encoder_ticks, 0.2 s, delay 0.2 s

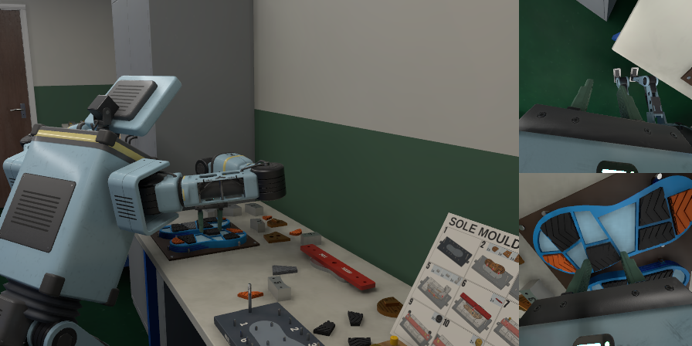R joints 131 59 -96 137 95 -88 26, 364 -230 43, 0 1 -100, -77 64 1, 52. L joints 136 62 -84 134 108 -98 -123, 362 250 124, 0 0 -100, -28 -96 0, 44. Torso joints 356. Base. Camera -918 -1251 584, 82 53 -21, 54 -84 -1
3536,2723,952,3602,3134,1051,2347,52,3590,2757,1087,3573,3277,931,648,44,356,0,0,2048

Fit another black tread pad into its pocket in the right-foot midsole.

3530,2724,949,3603,3126,1055,2348,47,3590,2757,1087,3573,3277,931,648,44,356,0,0,2048
